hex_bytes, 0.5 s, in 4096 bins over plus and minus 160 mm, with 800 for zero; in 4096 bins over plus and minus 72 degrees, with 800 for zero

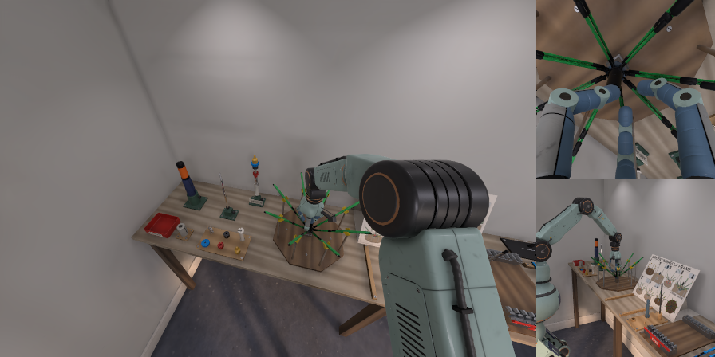R 167 639 442, 1 100 1, -98 1 -20, 26, tips 0 -16 142, 21 12 147, -21 12 146. Base. Camera 741, 0 66 75, 100 0 0

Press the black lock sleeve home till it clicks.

80480A7AB800800800BC280078F828800800800800800800800800800
